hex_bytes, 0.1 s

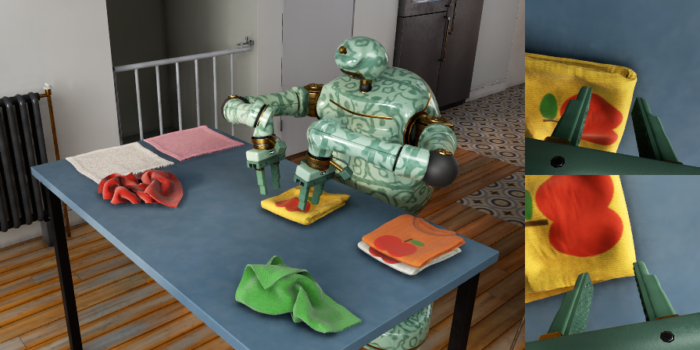R 25 689 1502, 13 98 -12, -70 0 -72, 42. L 129 687 1404, -14 98 14, -73 -1 -68, 42. Base. Camera 1553, 0 40 92, 100 0 0

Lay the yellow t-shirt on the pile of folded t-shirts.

7F87FB85D8028047F69DC8107F48557F08017C09E7800800800
